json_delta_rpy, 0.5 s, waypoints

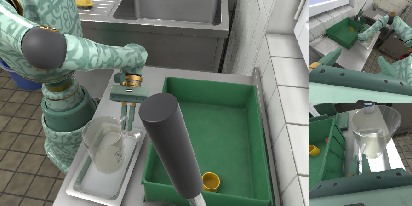R 462 -367 95, 3 -77 -63, -100 -7 4, 9. L 378 71 430, 28 -79 -54, -93 -36 4, 110. Camera 643 -812 688, -14 68 -72, 98 18 -2

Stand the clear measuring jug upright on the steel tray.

{"right": {"position": {"x": 0.3, "y": 0.7, "z": -11.5}, "rotation": {"roll": -0.1, "pitch": 0.1, "yaw": 0.0}, "grip": 0.00}, "left": {"position": {"x": -0.1, "y": 0.2, "z": 0.0}}}
